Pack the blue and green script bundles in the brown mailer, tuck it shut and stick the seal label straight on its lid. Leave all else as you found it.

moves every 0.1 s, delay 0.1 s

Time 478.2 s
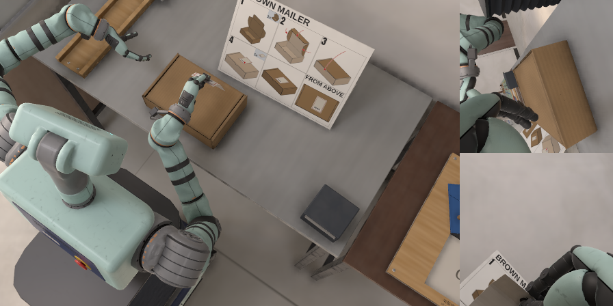C570 R477779406549549572528413541000t513532604i518541605m504542604e479810305 L427796443570557542453493588078t513506605i518415605m504415605e330764400

R495499505e504496509
Re502498503
hold
hold
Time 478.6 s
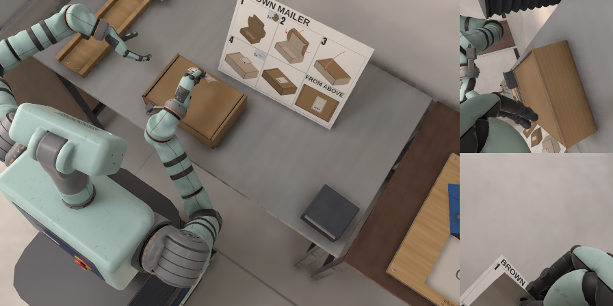C570 R475779408549550572528413541000t513533604i518541605m504542603e480808307 L427796443570557542453493588078t513506605i518415605m504415605e330764400

hold
hold
R501498498
hold
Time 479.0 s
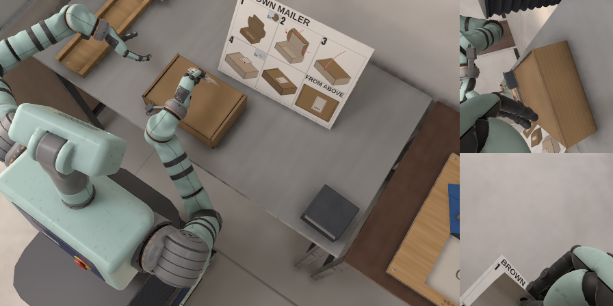C570 R475779408549550572528413541000t513533604i518541605m504542603e480808307 L427796443570557542453493588078t513506605i518415605m504415605e330764400

hold
hold
R501501498 L505498498501502500500
R502504499500499501500 L511498497501505501500
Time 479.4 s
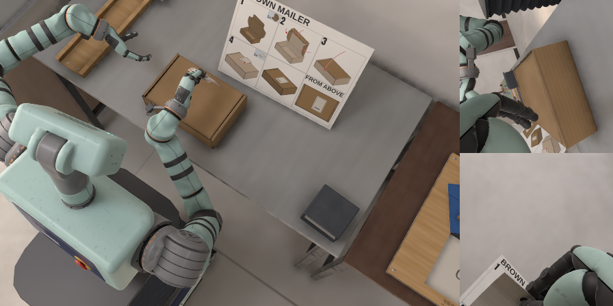C570 R475779408549550572528413541000t513533604i518541605m504542603e481809306 L428796443571557542454492589078t513506605i518415605m504415605e331764401

R502507499501498502500 L519498495502508502500
R502509499501498502500 L526498493503511503500
R501510498 L533498492504514504500
R500510496501499501500 L538498492504516505500
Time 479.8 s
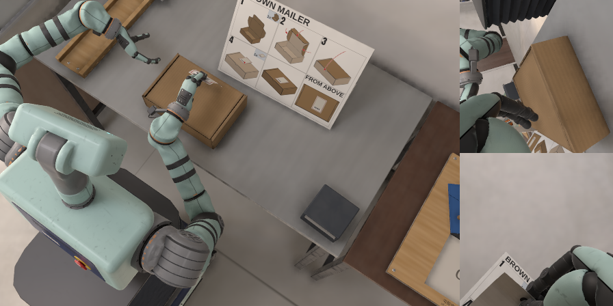C570 R476783408546550573529414541000t513533604i518541605m504542603e482809304 L439796440575559532470487595078t513506605i518415605m504415605e342764407

R497510492500499502500 L540497491504517505500
R494510489498500502500 L541497490504517504500
R492511486497500502500 L541497490505517504500
R490513485497500502500e496505489 L540497490505516505500
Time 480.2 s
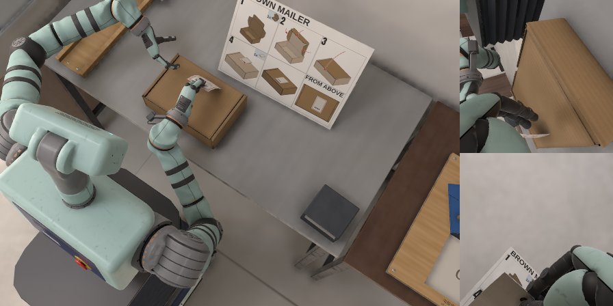C570 R474789404544553573531415543000t513533604i518541605m504542603e480811299 L457796436577562515497480598078t513506605i518415605m504415605e364762415

R491514485497500502500 L540498489504514505500
R492515487497500502500 L539499488504513504500
R493514489498500502500 L536499485503510502500
R495512491498500501500 L531501483502506502500
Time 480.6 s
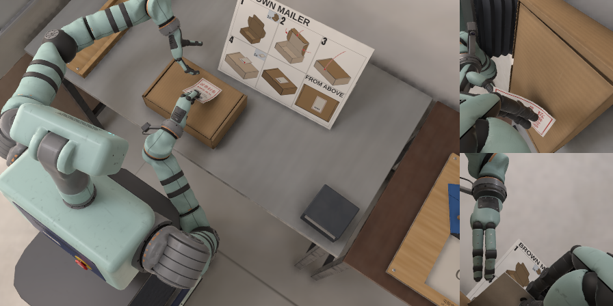C570 R470796398542557570534418547000t513533604i518541605m504542603e478813294 L475796431575566502518476595078t513506605i518415605m504415605e385758416

R496509494498500501500 L523505485502503501500
R498505496 L516508487
R499503497499500501500t502510497m500498499 L508511491
R499502498 L501511494
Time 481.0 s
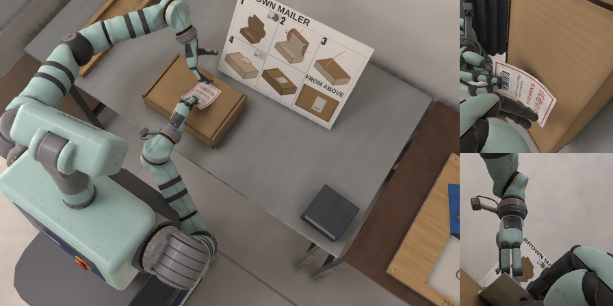C570 R469800396541560569535420549000t513533604i518541605m504542603e477814291 L483800426574567501521475594078t513506605i518415605m504415605e392759415

R499501499 L498509494
R499501498 L496506493
R500501498499500501500 L495503492i500499500
R500501499 L495502492
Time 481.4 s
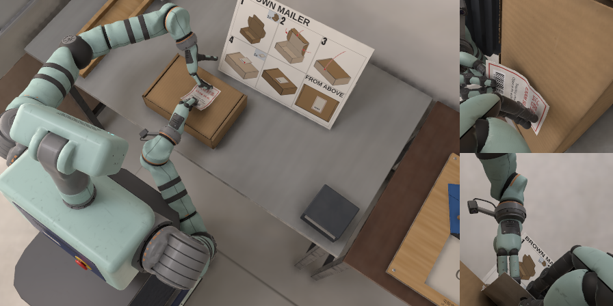C570 R468801396541560568535420549000t513533604i518542605m504542604e476814291 L481803423575567501521475594077t513506605i516418606m504415605e390762414

R500501499 L496501494i502496499
R500502498 L498501495i503495499
R500502498
R500501499499500500500 L499500498i504494498
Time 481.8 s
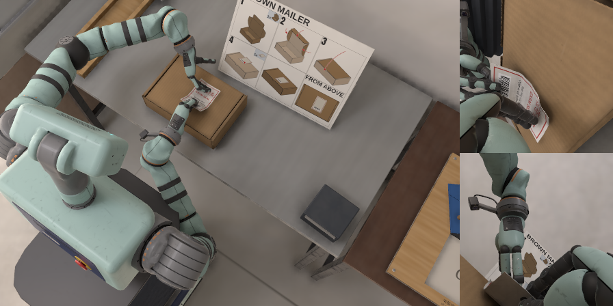C570 R468802396541561568535421550000t513533604i518542605m504542604e476814290 L480804422575567501521475595077t513506605i515418606m504415605e388762414

R500500499 Li504494498
Li504495498
Li505495498
hold
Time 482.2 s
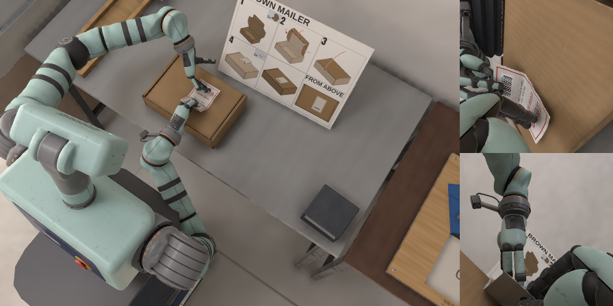C570 R468803396541561568535421550000t513533604i518542605m504542604e476814290 L480804422574567501521475595078t513506605i516416606m504415605e388762414

Li506494498
Li506494497
Rt501507498i500495498 Li506494497
Rt500502499i500498499m500499499 L499501498i506494497
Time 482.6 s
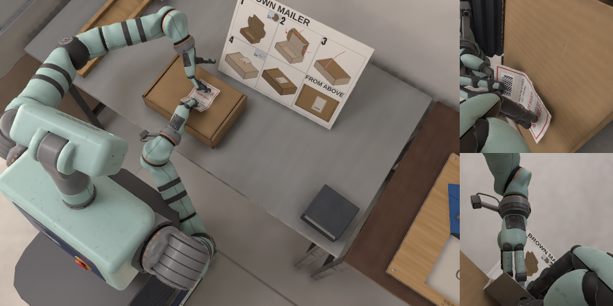C570 R468803396541561568535421550000t513533604i518542605m504542604e476814290 L480803422575567501521475595078t513506605i517416606m504415605e388762414

Rt500499500i500501500m500501500 L498501497i506494496
Rt500499500m500502500 L497501496i506493496
Rt500498500i500502500m500502500 L496501495i506492495
Rt500498500i500503500m500503500 L496501495i506491497
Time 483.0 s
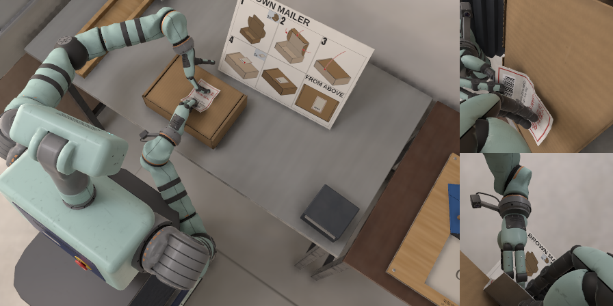C570 R468803396541561568535421550000t513531604i518543605m504544604e476814290 L479803420575567501521475595078t513506605i518416603m504415605e387763415

Rt500494500i500508500m500506501 L496501494i506494498
Rt500488500i500514500m500512501 L496501494i505496500
Rt500486499 L496501494
Rt500488499m499507501 L497501495i505496500
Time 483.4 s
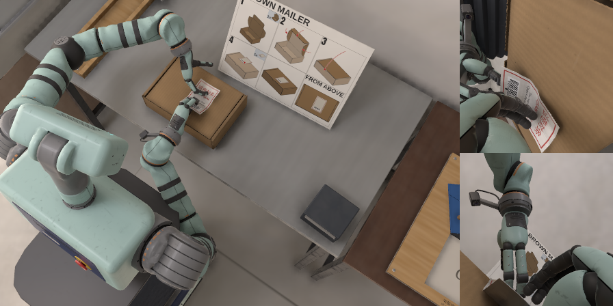C570 R468803396541561568535421550021t513521604i518555605m504554604e476814290 L478803419575567501521475595078t513506605i518416604m504415605e384763415

R499498497 L498502495i505493499
R495497491
R491496484t499498500 L499503498i504494499
R489496482t499499500e497502489 L500503499i505498500
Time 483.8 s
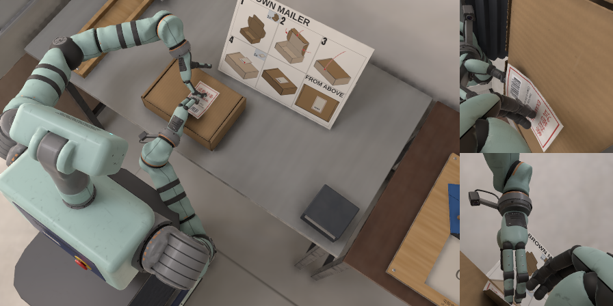C570 R467802393541561568535421550030t513515604i518558605m503557605e475815288 L477804417574567500521476595080t513506605i517406602m504415605e384764415

R490496482t499500500e498501490 Li505505502
R494497488t499503501 Li505510505e502504498
Rt500506501 Li505513505
Li504514505
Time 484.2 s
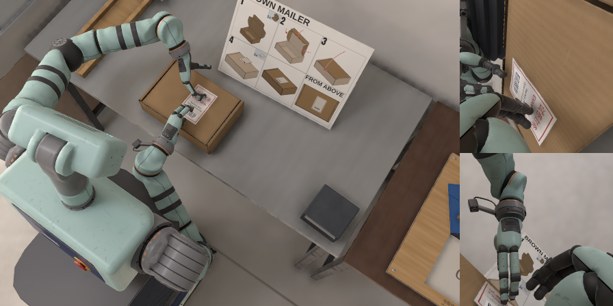C570 R464802388541561568535421550027t512517605i518558605m503557605e474815285 L477804417574567500521476595080t513506605i518405602m504415605e384764414

Li504515505
Rt500502500 Li504516505
Li504516505
R500499500 Li504515504
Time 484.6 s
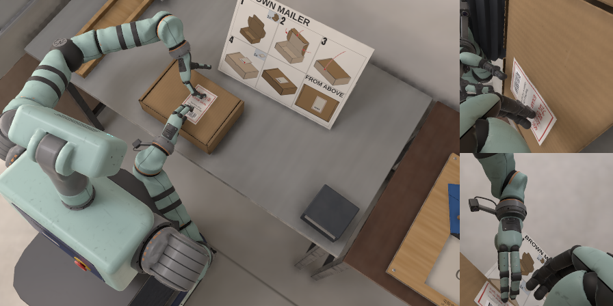C570 R464802388541561568535421550024t513521605i518558605m503557605e474815285 L477803417574567500521476595080t513506605i517413605m504415605e384764414

hold
Li505511503
hold
Li505508502
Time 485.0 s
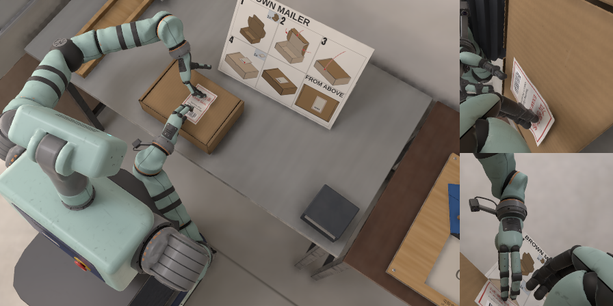C570 R464802388541561568535421550024t513521605i518558605m503557605e474815285 L477803417574567500521476595077t513506605i517417606m504415605e384764414

R500499500
R499499498 L501500501502500500500i505507501
R497498494 L503496501502501500500i505506501
R493499488 L504493502i504502500
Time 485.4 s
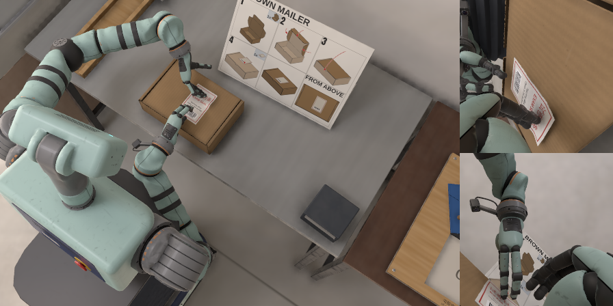C570 R463802388541561568535421550024t513521605i518558605m503557605e474815284 L478803417574567500522476595074t513506605i520424608m504415605e385764414

R489500481501499500500 L504490502i503497499
R485503476501497499500 L503490503i498491498
R482509473501495498500 L504492505i496489497
R484516476501494497500e512500481 L506495506
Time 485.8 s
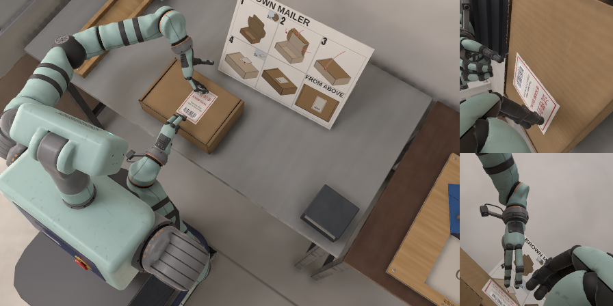C570 R457804378538560570532420551024t513521605i518558605m503557605e474816276 L479800420574567500522475594075t513506605i520421607m504415605e387761415

R488522483501494497500e516499486 L505499506
R494525491501494498500 L503503504
R498524498501496498500 L501505501
R501518502501498499500 L500507499
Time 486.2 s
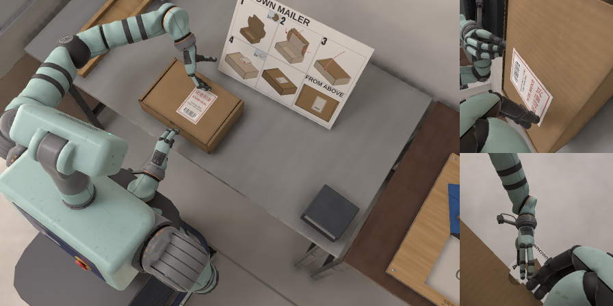C570 R453815374535557574525418552024t513521605i518558605m503557605e479816271 L481801422574567500522475594076t513506605i518419607m504415605e389761414

R503512505500499500500 L499507499
R504507505 L498505497
R503503503 L495502493
R502501502 L492501488i501494498
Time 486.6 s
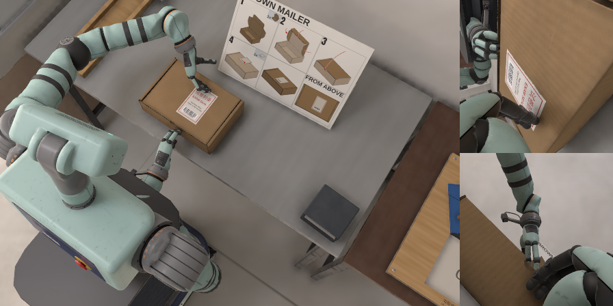C570 R455819376534557574524418552024t513521605i518558605m503557605e480815272 L480804421574567500522475594076t513506605i516420607m504415605e388763414

L490500485i502493498
Rm500501500 L489500483i503492497
L488500481500501500500i503492497
L487500481i503492496
